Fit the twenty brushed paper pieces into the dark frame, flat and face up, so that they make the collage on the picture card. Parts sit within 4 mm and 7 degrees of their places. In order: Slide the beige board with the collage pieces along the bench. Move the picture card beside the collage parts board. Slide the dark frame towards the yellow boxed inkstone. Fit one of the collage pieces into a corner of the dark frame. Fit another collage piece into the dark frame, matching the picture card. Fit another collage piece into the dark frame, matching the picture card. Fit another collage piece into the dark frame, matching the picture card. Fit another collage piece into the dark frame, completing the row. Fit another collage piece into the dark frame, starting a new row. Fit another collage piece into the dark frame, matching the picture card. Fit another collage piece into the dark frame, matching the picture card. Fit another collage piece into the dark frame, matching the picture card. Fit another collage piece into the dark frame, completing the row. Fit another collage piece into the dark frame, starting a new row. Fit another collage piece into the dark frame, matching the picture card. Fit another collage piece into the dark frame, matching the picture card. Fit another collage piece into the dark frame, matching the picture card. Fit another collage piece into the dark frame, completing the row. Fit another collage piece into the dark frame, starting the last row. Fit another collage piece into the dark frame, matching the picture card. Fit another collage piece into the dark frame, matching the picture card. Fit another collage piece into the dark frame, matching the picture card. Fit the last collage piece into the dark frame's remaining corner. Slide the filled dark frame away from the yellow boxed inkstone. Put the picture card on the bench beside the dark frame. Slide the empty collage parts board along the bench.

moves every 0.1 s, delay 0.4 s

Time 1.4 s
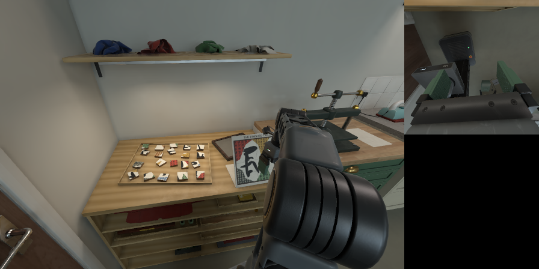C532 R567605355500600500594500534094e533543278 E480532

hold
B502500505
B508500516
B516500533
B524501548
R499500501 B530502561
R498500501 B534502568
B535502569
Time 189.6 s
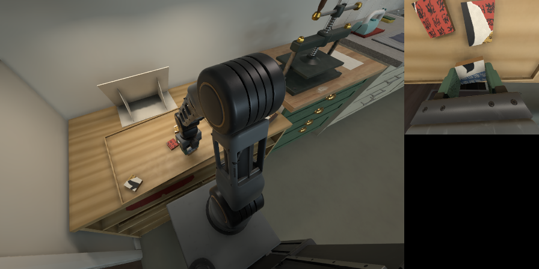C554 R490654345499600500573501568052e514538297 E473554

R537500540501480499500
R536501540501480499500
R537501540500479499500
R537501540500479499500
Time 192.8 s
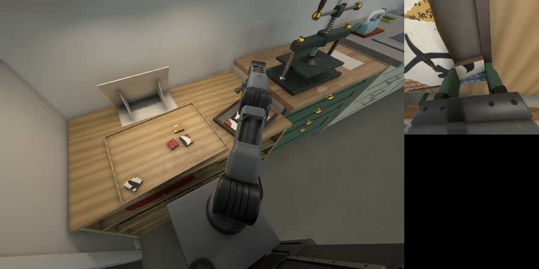C554 R568660430500600500434500575052e545592350 E473554

hold
hold
R500500500500500500505
hold
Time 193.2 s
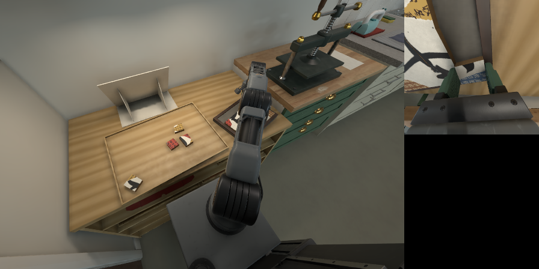C554 R568660430500600500434500575052e545594350 E473554

hold
hold
hold
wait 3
R500491500
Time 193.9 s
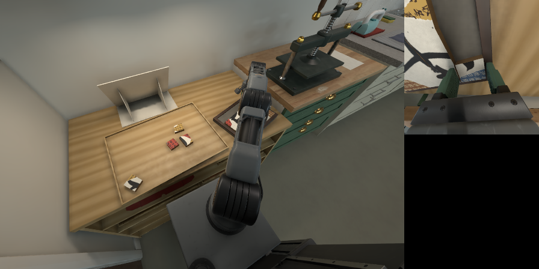C554 R568660430500600500434500575057e545594350 E473554

R498484499500501500509
R489484490500507500500
R477490479500513500500
R466495470500518500500
R461498465500522500500
R459500463499523501500
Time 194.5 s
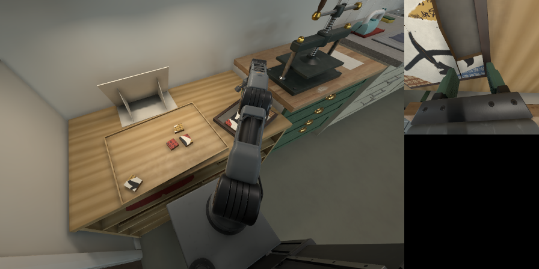C554 R565655427500600500440500580057e544588348 E473554

R458500462499523501500
R458501463499523500500
R459500463499522500500
R459500463499522500500
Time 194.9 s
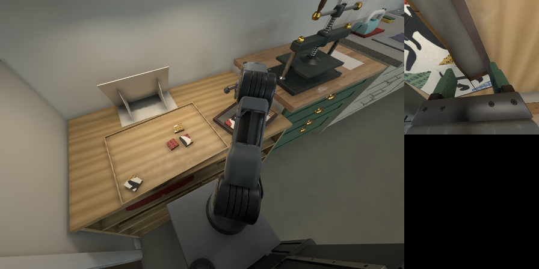C554 R551654414500600501464500593066e536567339 E473554

R458500463500523501500
R458500464500523501500
R458500463499523500500
R459500464499522500500
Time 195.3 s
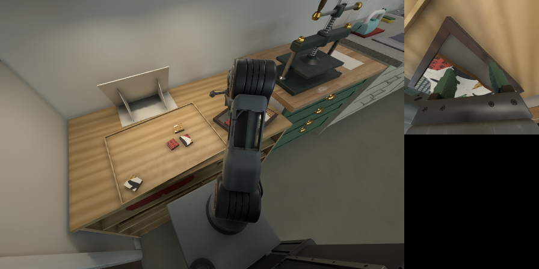C554 R531654396501600500501500600066e528555329 E473554

R459501464499522501500
R459501464499523501500
R458500463499523500500
R458500464499522500500
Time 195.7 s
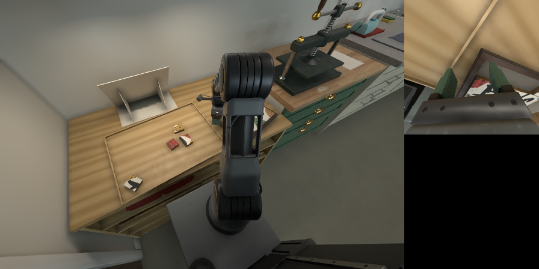C554 R515654382501600501530499595066e520547319 E473554

R459500464500522501500
R459500464500523501500
R458500463499523501500
R458500464499522501500
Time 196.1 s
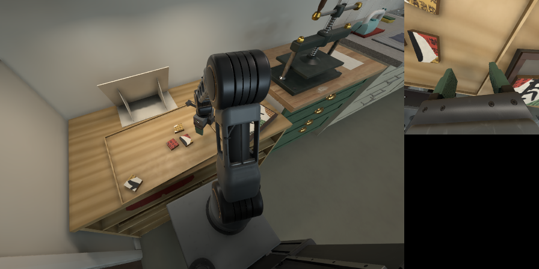C554 R495654364501600500564499577066e514543310 E473554

R458500464499523500500
R458500464499523500500
R457500464499523501500
R457500464500522501500
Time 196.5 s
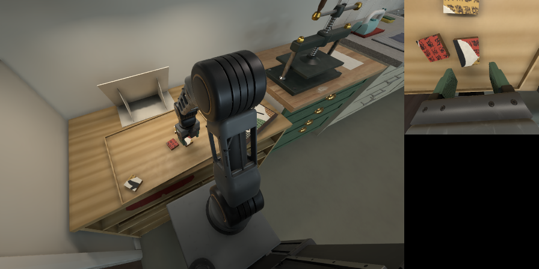C554 R480654350500600501584500555066e509540302 E473554

R457499463500522500500
R457500463499523500500
R458500464499523501500
R458500464499522501500
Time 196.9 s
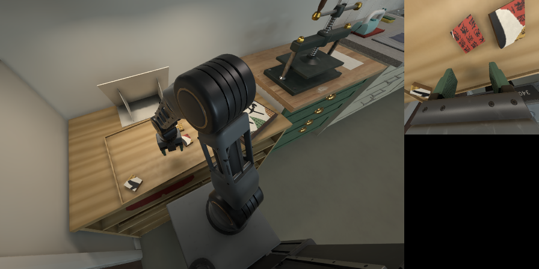C554 R460654333500600501598499519066e503540296 E473554

R457500463499522501500
R459501465499521500500
R463503468499520500500
R472508477500515501500
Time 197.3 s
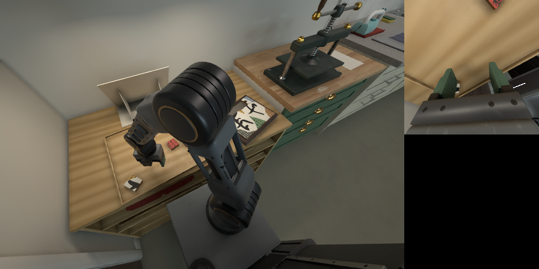C554 R445654319500600500599500489066e496541292 E473554

R482511486500509501500
R490507494
R496502498499501500500
hold
